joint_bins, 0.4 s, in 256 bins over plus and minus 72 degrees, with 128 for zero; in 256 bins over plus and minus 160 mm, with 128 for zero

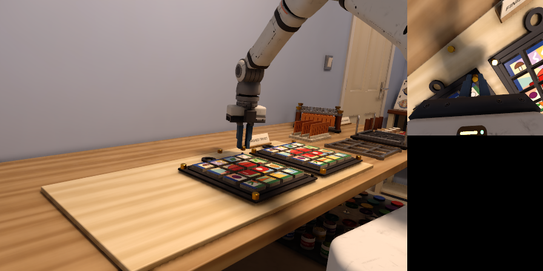R joints 15 52 76 0 51 8, 693 -172 58, 1 -1 -100, -39 -92 0, 15. Torso joints 537. Base. Camera -15 506 292, 79 -58 -21, -58 -81 6

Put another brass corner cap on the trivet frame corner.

128 130 127 128 127 128 19 128 128 128 128
